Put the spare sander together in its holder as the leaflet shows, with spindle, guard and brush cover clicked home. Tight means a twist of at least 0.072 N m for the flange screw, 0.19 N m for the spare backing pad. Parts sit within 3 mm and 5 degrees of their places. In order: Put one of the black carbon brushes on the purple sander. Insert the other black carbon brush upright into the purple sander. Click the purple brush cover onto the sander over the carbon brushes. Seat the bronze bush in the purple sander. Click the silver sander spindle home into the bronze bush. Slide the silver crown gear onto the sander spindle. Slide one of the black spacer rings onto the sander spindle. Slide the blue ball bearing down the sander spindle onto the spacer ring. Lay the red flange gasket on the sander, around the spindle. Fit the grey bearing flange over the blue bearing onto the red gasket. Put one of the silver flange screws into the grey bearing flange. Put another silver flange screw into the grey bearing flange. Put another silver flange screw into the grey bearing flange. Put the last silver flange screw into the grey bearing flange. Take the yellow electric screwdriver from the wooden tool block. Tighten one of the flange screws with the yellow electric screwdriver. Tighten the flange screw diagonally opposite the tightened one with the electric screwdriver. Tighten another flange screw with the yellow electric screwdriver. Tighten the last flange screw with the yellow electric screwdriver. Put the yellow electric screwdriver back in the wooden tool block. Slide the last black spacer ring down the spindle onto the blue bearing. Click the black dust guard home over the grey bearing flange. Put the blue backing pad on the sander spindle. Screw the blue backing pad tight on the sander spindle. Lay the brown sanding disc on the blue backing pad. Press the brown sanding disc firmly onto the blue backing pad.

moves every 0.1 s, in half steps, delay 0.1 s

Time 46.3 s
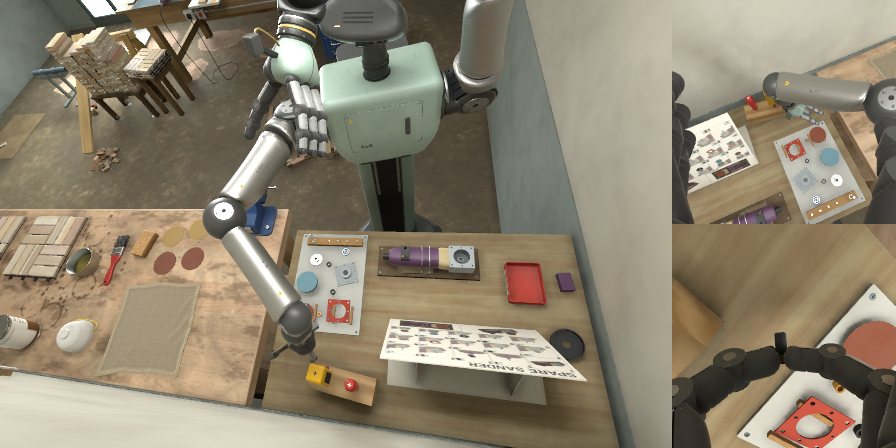C558 R420752292479598498440488579002t500488629i523593637m500508631r477590639e398649349 L454594349466561429416515553126t500576645i523426647m500426647r477426647e545575411

R592484584524506461500i500501500r500497501e470510514
R589488581524506461500m500495497r500498501e470518514
R593490583524506458500r500497501e468524516
R592490581523506460500i500500499
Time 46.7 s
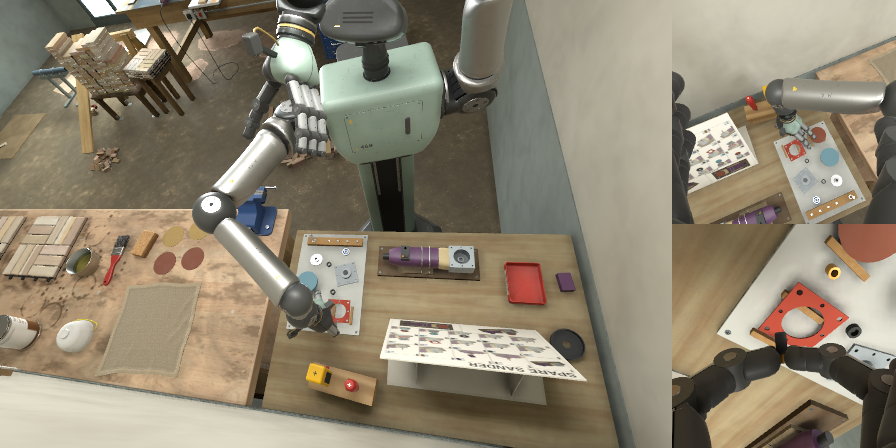C558 R442748313509598518440491580002t500489629i523590639m500508631r477585642e391649353 L453594349466561429416515553126t500576645i523426647m500426647r477426647e545575411

R593490583523506460500i500497502
R593492583521506461500i500496503
R595492584521506461500i500494503
R596494586521506461500i500498501
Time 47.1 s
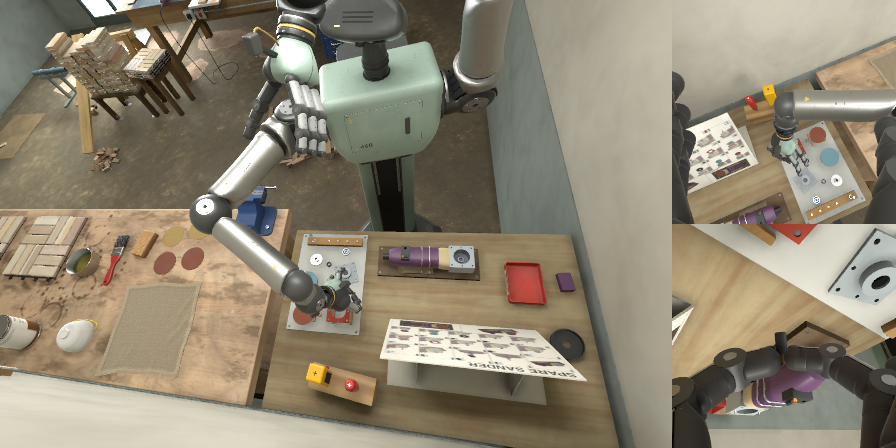C558 R462745330537588531442495581002t500488629i523589640m500508631r477582643e384656357 L453594349466561429416515553126t500576645i523426647m500426647r477426647e546575410

R595494584521506464500
R593496583518508467500i500498501
R596496586517508468500
R593496583514506474500
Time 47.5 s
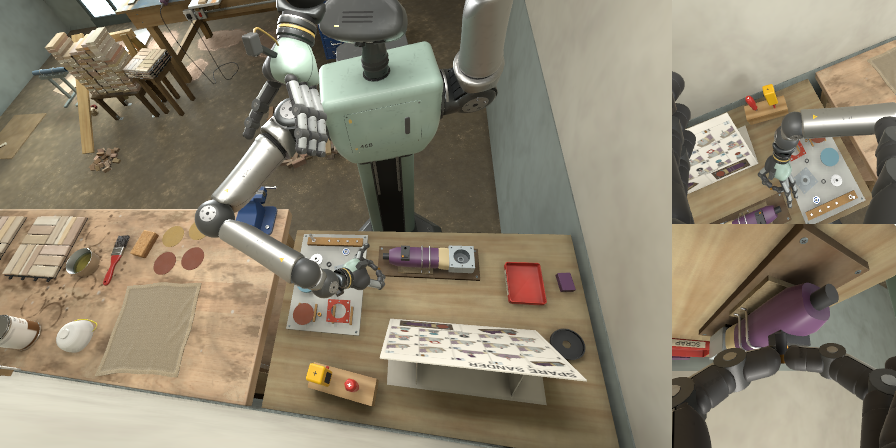C558 R482744348559570541444498583002t500488629i523586641m500508631r477582643e380668360 L453594349466561429416515553126t500576645i523426647m500426647r477426647e546575410

R585498577512504478500
R567502561509504483500
R545504540505504490500
R525502521502502493500t500503498i500499500
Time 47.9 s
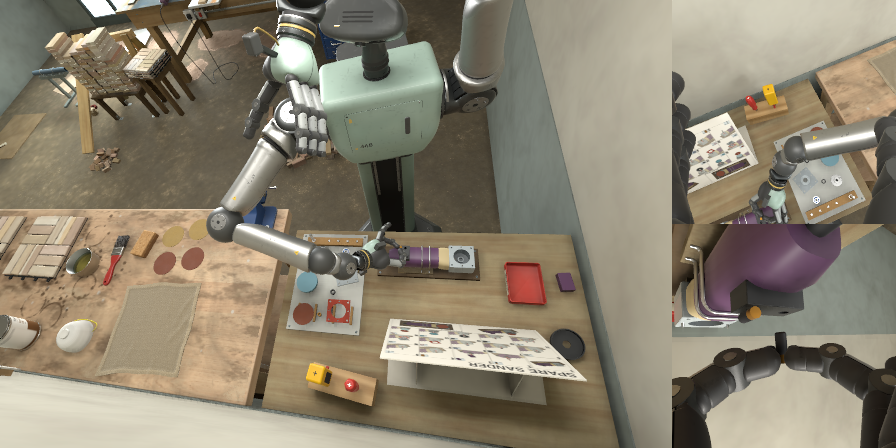C558 R499743364570556544447499585002t500488629i523583643m500508631r477582643e382679361 L454594349466561429416515553126t500576645i523426647m500426647r477426647e546575410

R510500507t500502499i500502499m500496498r500503499
Ri500504497r500505497
Ri500506497r500506497
Ri500505497r500505497
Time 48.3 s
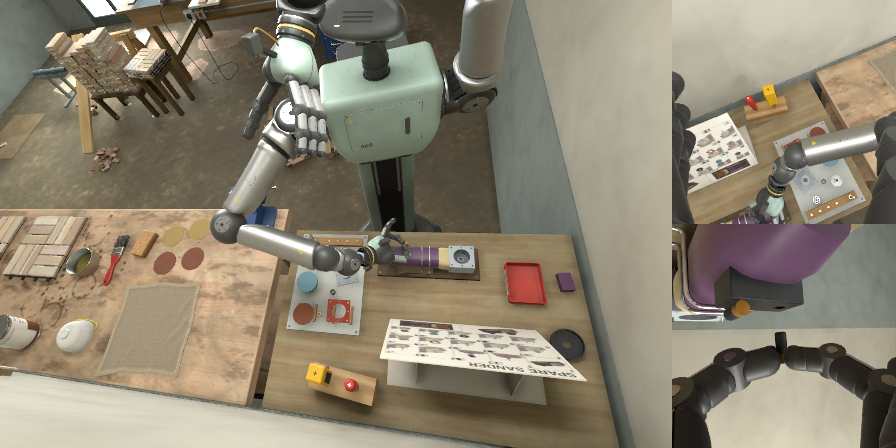C558 R502743366572554544448500585002t500488629i523584642m500508631r477584642e383681362 L453594349466561429416515553126t500576645i523426647m500426647r477426647e545575410

hold
hold
R501502501
Ri500501499r500502499
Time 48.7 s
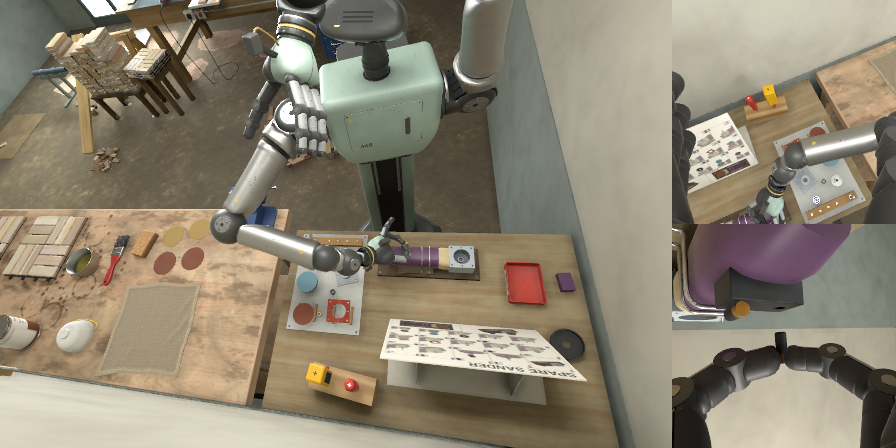C558 R502743366572554544448500585002t500488629i523589639m500508631r477589639e383681362 L453594349466561429416515553126t500576645i523426647m500426647r477426647e545575410

hold
hold
R501504501501488501500
R500510500503478503500
R501510499503480503500
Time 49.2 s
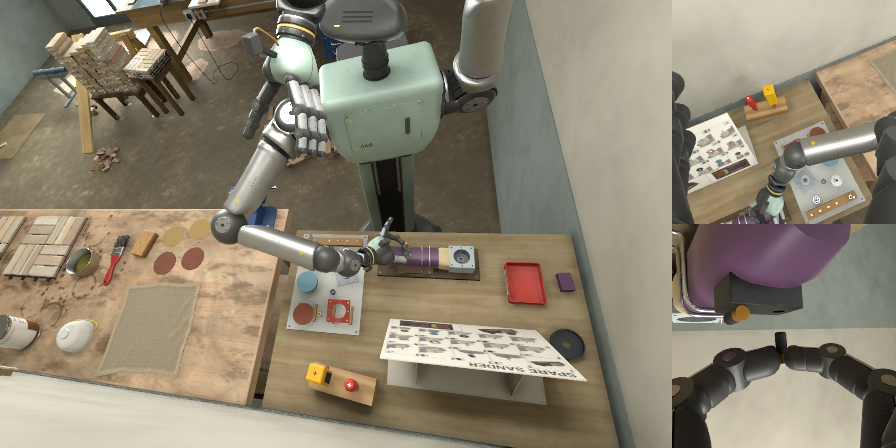C558 R502744366572554545447500585002t500488629i523590638m500508631r477591638e384681360 L453594349466561429416515553126t500576645i523426647m500426647r477426647e545575410

R501510499501486501500
hold
R500500503499498501500
R500500503
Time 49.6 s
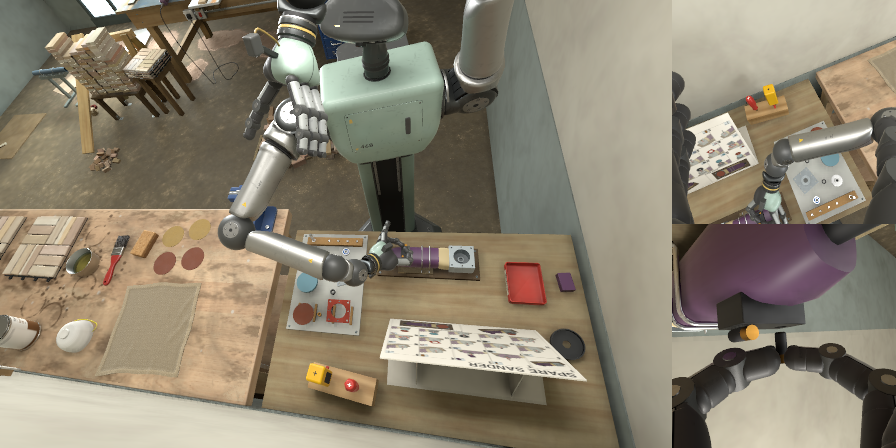C558 R502747366564553555436498577002t500488629i523590638m500508631r477591638e389680356 L454594349466561429416515553126t500576645i523426647m500426647r477426647e545575410

hold
hold
R503502500
R501504501
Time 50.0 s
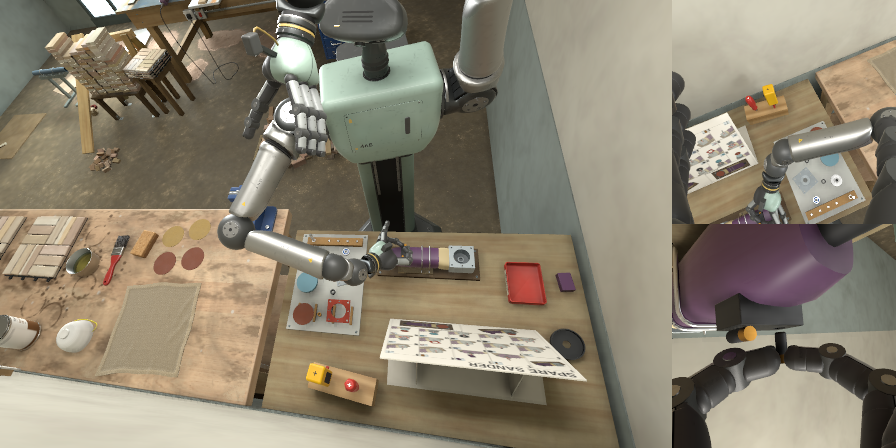C558 R502747366564554555436498577002t500488629i523590638m500508631r477591638e390680356 L453594350466561429416515553126t500576645i523426647m500426647r477426647e545575410

R501504504
R503504503
R501504501
R501504501
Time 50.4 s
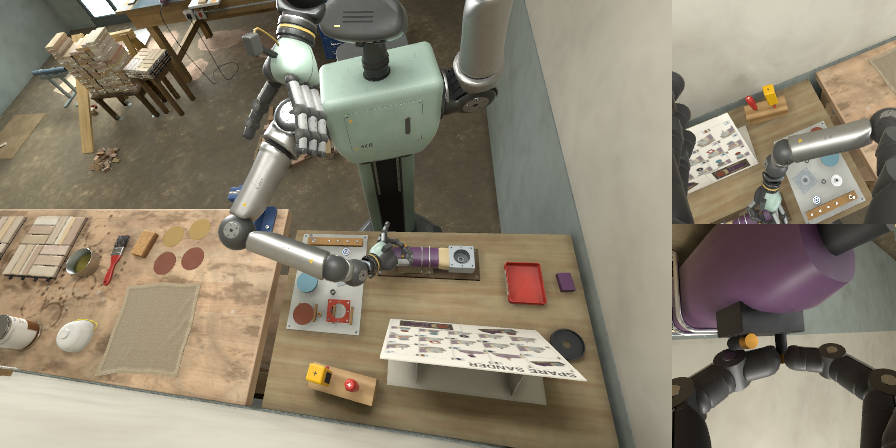C558 R502748366564554555436498577002t500488629i523590638m500508631r477591638e390680356 L453594349466561429416515553126t500576645i523426647m500426647r477426647e545575410

R503504503
R503504503
hold
hold
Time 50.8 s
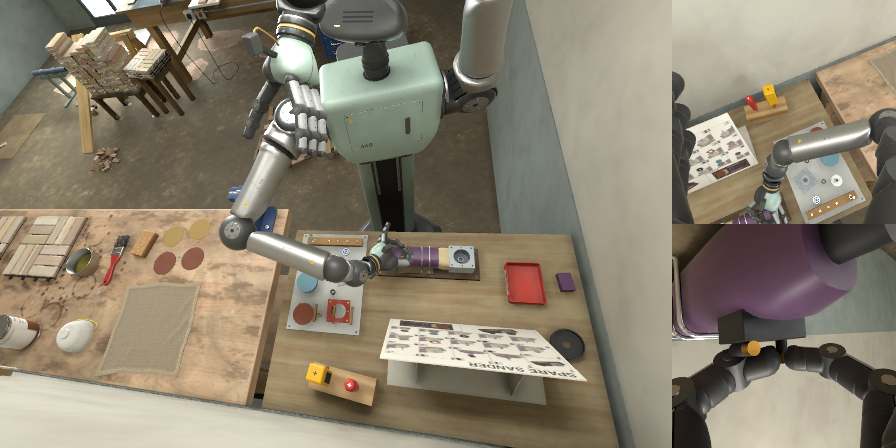C558 R502749366564554555436498577002t500488629i523590638m500508631r477591638e390681356 L453594349466561429416515553126t500576645i523426647m500426647r477426647e545575410

hold
Rt500501499m500498499
Rt500501500m500499500
Rt500499500m500501500
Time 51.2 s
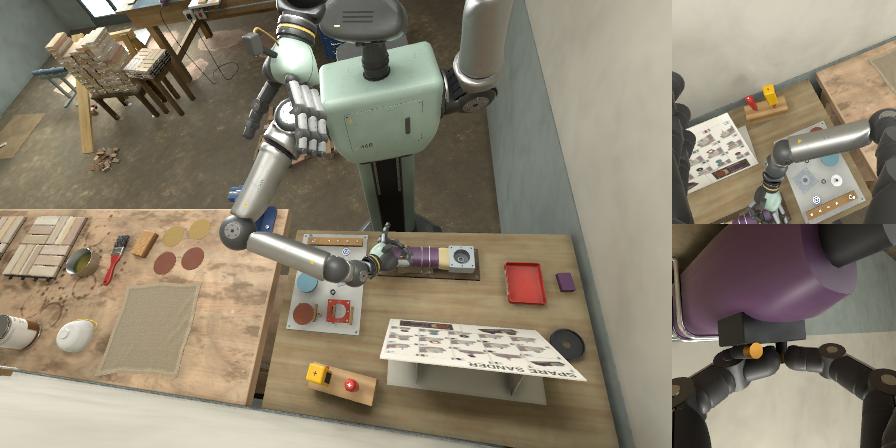C558 R502749366564554555436498577002t500488629i523590638m500508631r477591638e390681356 L453594349466561429416515553126t500576645i523426647m500426647r477426647e545575410

hold
Rt500498500m500502500
Rt500496500i500505497m500505500r500505497
Rt500494500i500508494m500507500r500508494
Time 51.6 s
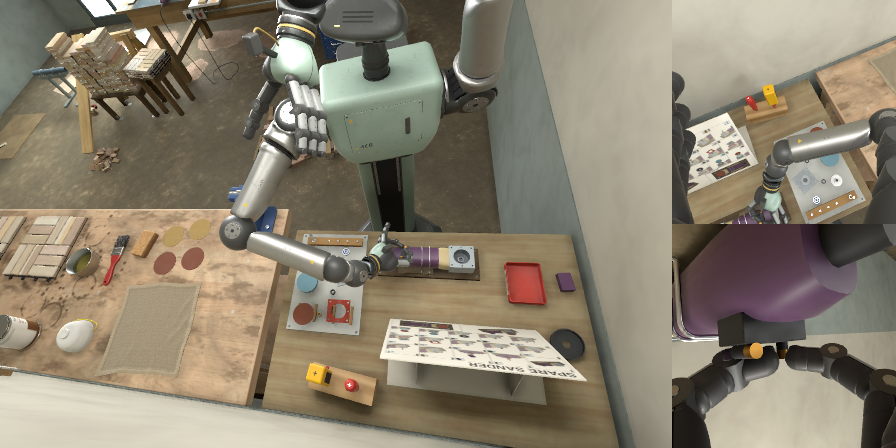C558 R502749366564554555436498577004t500487629i523590638m500509631r477591638e390681356 L453594349466561429416515553126t500576645i523426647m500426647r477426647e545575410

Rt500496500i500509493r500509493
Ri500508494
hold
Ri500503497
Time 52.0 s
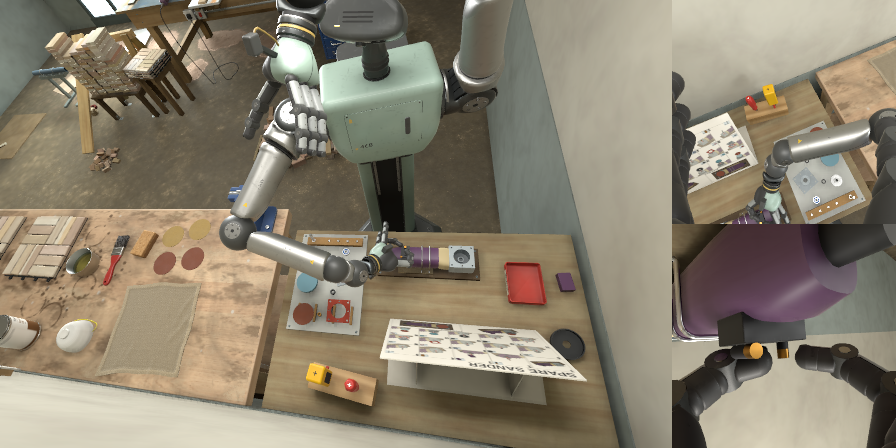C558 R502749366564554555436498577014t500483629i523599632m500515631r477598633e390681356 L453594349466561429416515553126t500576645i523426647m500426647r477426647e545575410

Ri500501499r500504496
hold
hold
R501490501500502500500r500502498
R501474501499504501500
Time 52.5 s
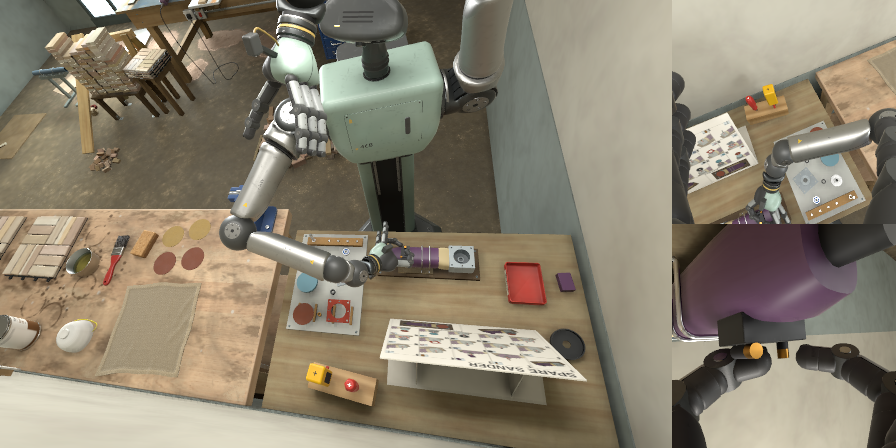C558 R502749366564554555436498577015t500483629i523603629m500515631r477598633e390681356 L453594349466561429416515553126t500576645i523426647m500426647r477426647e545575410

R501470499496514504500
R499482493491526508500r500505496
R497494491490532512500
R497498491490534512500
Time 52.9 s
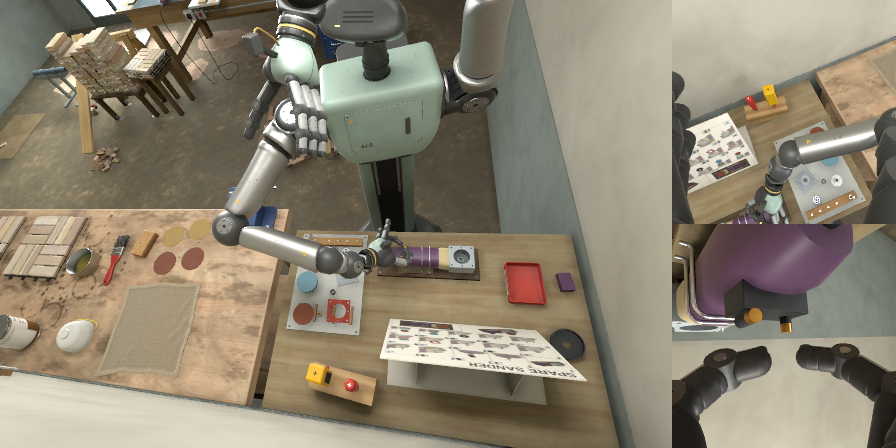C558 R501745364568559543448499585015t500483629i523603629m500515631r477598633e385679359 L453594349466561429416515553126t500576645i523426647m500426647r477426647e545575410

R499500493490534512500m500500499
R499500490491536514500r500502498e478494515
R500500489491536514500e490492507
R500500492491534514500
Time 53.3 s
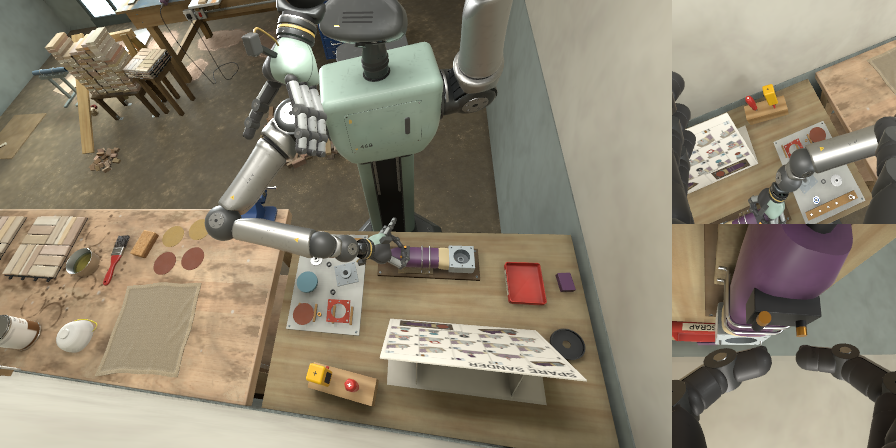C558 R501745361570568520472501596015t500483629i523603629m500515630r477601630e379679363 L453594349466561429416515553126t500576645i523426647m500426647r477426647e545575411

R499502493494532514500r500502498
R499502493494532514500r500503497
R500500494495524510500
R503498497497512506500
